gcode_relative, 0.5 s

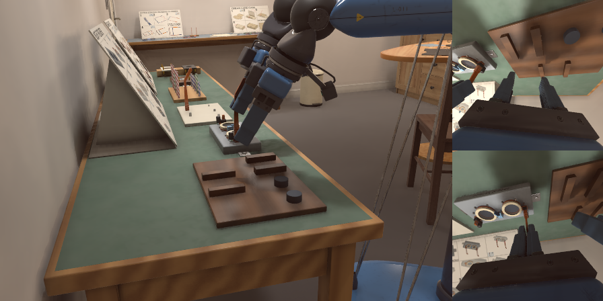R 518 -61 99, 52 -1 -85, 1 100 0, 7. L 539 71 85, 46 -21 -86, 43 90 0, 52. Base. Camera 723 731 302, -20 -92 -35, -97 23 -4

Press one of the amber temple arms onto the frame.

T1 G91 G1 X0.0 Y-0.6 Z-3.2 A0.2 B0.4 C0.0 S0.4
